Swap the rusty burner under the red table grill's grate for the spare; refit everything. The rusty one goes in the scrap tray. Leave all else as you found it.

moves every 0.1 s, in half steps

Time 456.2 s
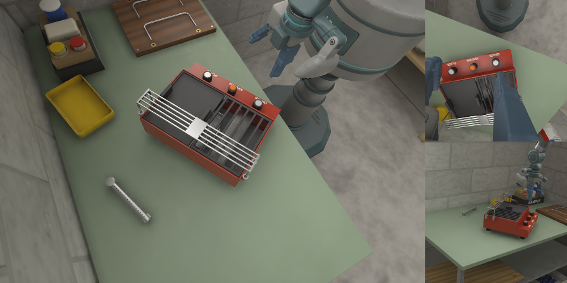C566 R549615351500600501550500413090e587469382

R502498501
hold
R501496503
R501496503e504506505
Re508510507
Re511512509
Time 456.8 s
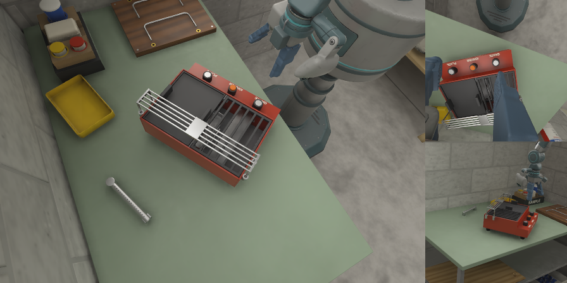C566 R549615351501600501550500413090e588470383

Re513512510
Re514516512
Re515518513
Re517520514
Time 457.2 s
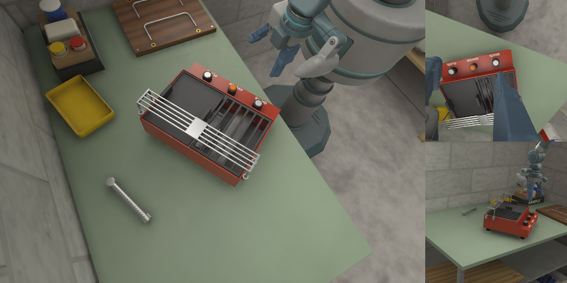C566 R549615351500600501550500413090e591473386

R502496501e519522515
Re521524516
Re521526516
Re520528518
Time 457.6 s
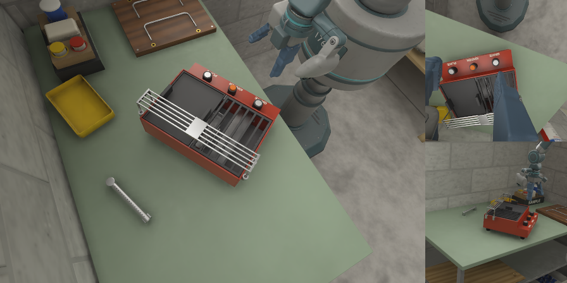C566 R549615351500600501550500413090e596477390

Re520528518
Re521530516
Re521530516
Re519532515
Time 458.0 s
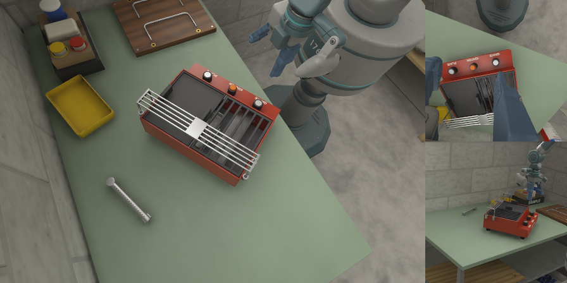C566 R549615351500600501550500413090e601483394

Re519532515
Re517534514
Re517534514
R500498500e517534514
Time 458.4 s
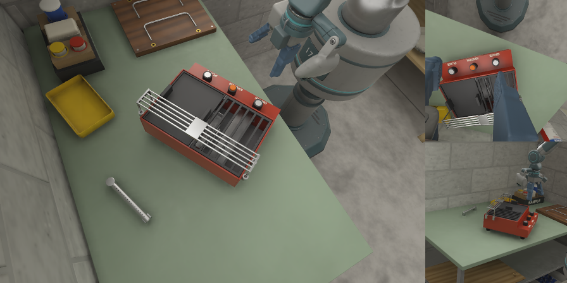C566 R549615351500600501550500413090e605489397

Re515536513
Re515536513
Re512530511
R502498501e509524508
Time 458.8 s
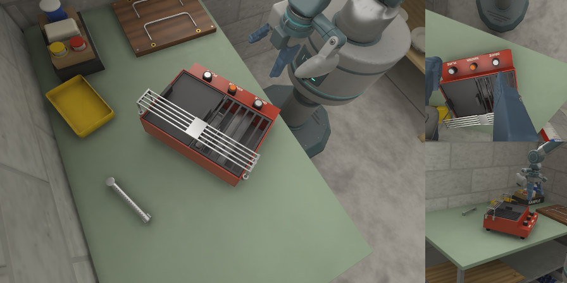C566 R549615351500600501550500413090e609496400

R502500501e504518505
Re502516504
hold
hold
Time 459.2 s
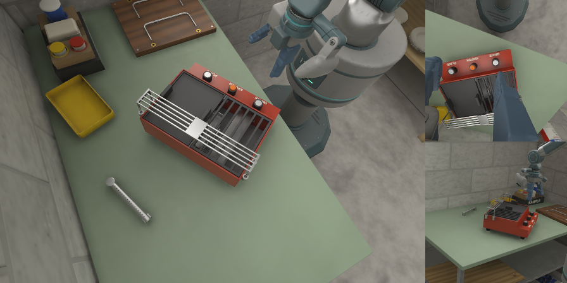C566 R549615351500600501550500413090e610499401

hold
hold
R494504494497494501460
R487506486494486503500
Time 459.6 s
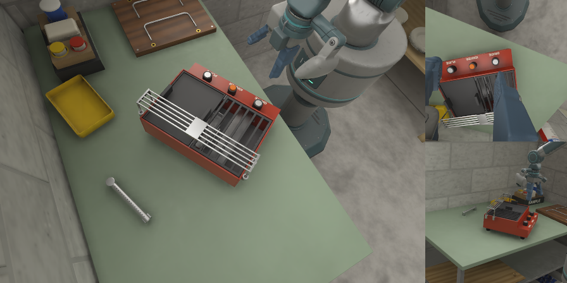C566 R548615350500600500553500415090e610499401

R479512473491478507500
R473514464489472507500
R470518460487470508500
R469516458485468509500
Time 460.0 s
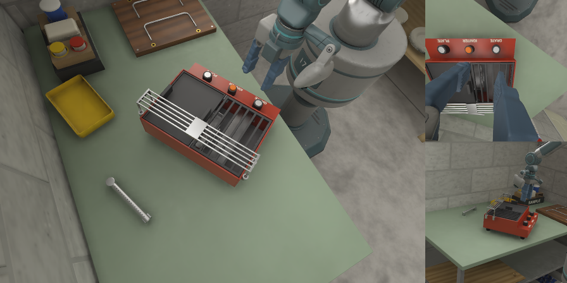C566 R542619342496600491568496427050e606501398

R468518457487468510500
R465520455486470509500
R465530451487472507500
R466534450488478507500
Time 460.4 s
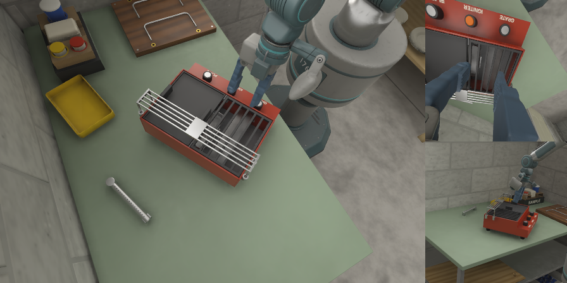C566 R536623334494598482581494442050e599504393

R474534459494486505500
R483526473
R493514486
R498502497498500501500
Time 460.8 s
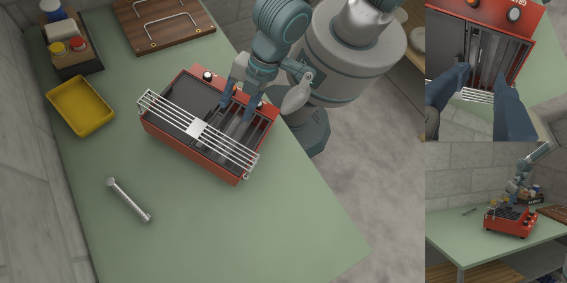C566 R532630327494598479585494448050e594508388

hold
hold
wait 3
R504496502
hold
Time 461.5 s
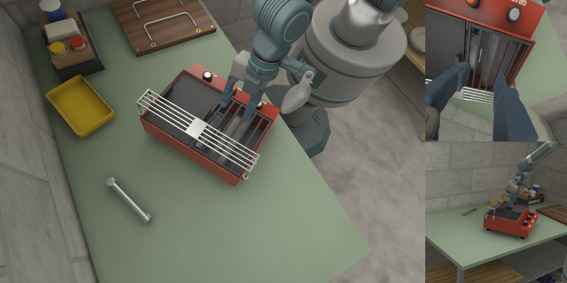C566 R532629327494598479585494448050e594508389

R502496503
hold
hold
hold
R497512495500500500508
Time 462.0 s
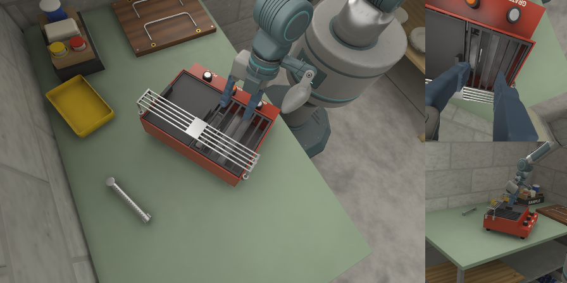C566 R532629327494597479585494448050e594508389

R492528488
R488546482
R487554480
R488550482
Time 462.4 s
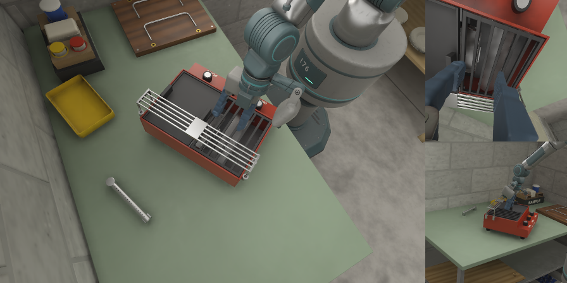C566 R529639323494598479585494448058e589513384

R491538487
R497518495
R499504498
hold
hold
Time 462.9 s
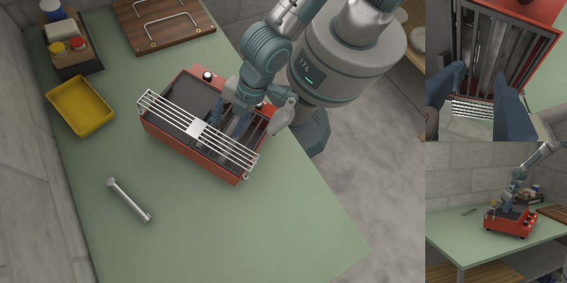C566 R528643322494598479585494448058e586516381

hold
R501500502
R498504501
R497506499
R499508498
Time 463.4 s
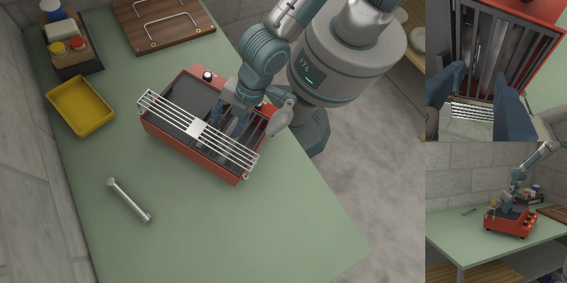C566 R528645321494598479585494448058e585517380

R500510500
R501510502
R501508502
R501508502
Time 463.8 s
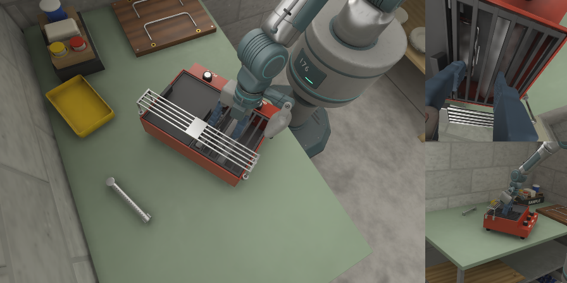C566 R528647321494598479585494448058e584518379

R501510502
R499510503
hold
R501506502
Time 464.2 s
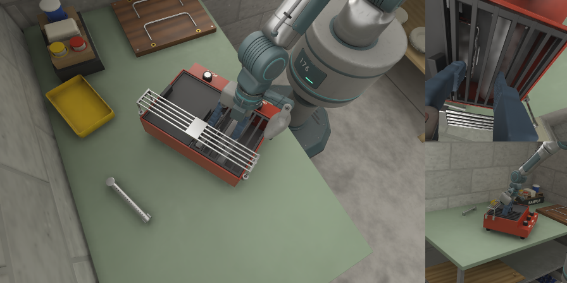C566 R528648321493598479585495448058e583519379

hold
hold
R501504502498500497460
R501504502498500497460
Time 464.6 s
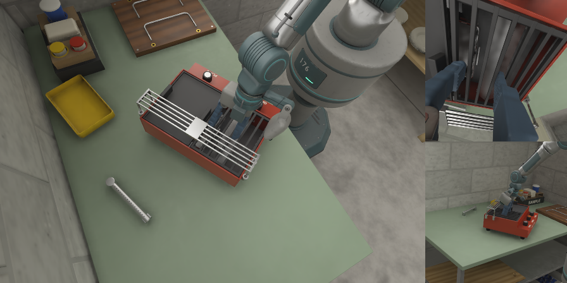C566 R527648321492598480585496448058e584519378

R501504502498500497460
R503504501496500498490
R503504501496500498490
R503504501498500497490
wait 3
R503504501
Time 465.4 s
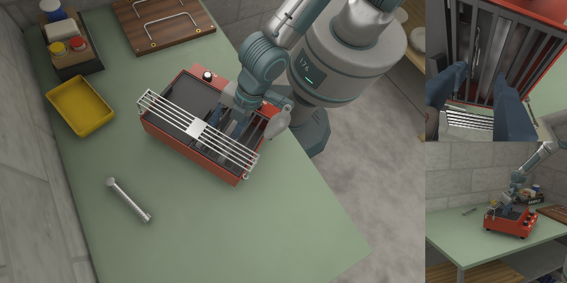C566 R527648321492598480585496448055e584519378

R503500501
R503492501
R503480501
R503462501
R498452501
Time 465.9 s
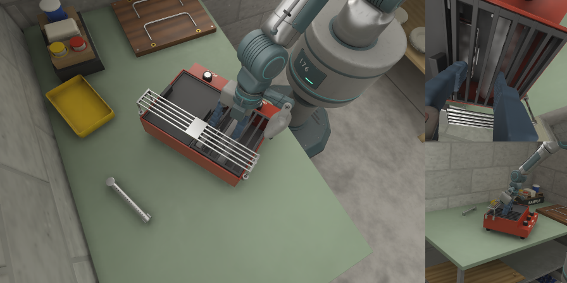C566 R528646321494598479585494448055e584518380

R498454501498500501500
R501462502
R501474502
hold
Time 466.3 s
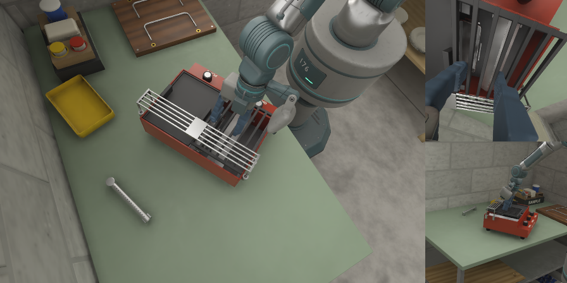C566 R527640321494597479585494448055e587515382

hold
hold
hold
R506494513501500502500
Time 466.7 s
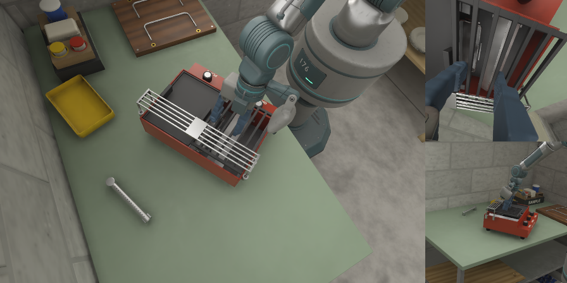C566 R527640321494598479585494448055e587515382

R512498526502500503500
R524498544
R536494558
R542486568
